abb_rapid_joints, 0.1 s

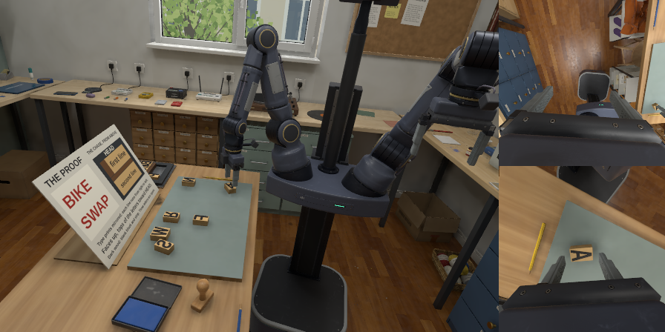R joints 49 0 -3 144 -34 23 -154, 173 -365 70, 0 0 -100, 74 67 0, 64. L joints -16 15 0 69 -20 101 13, 443 220 414, 0 0 -100, 0 -100 0, 110. Torso joints 574. Base. Camera 1176 -52 667, -87 -21 -45, -28 96 8
T_ROB_R: MoveAbsJ [49.3,0.5,-2.7,144.4,-33.7,22.6,-154.2], vmax, fine, tool0;
T_ROB_R: g_MoveTo 64.3;
T_ROB_L: MoveAbsJ [-16.3,15.0,-0.3,69.5,-19.5,100.7,13.3], vmax, fine, tool0;
T_ROB_L: g_MoveTo 110.0;
Set_torso [573.9];
Set_base [0.0,0.0,0.0];

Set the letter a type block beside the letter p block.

T_ROB_R: MoveAbsJ [49.5,0.6,-2.8,144.3,-33.5,22.5,-154.5], vmax, fine, tool0;
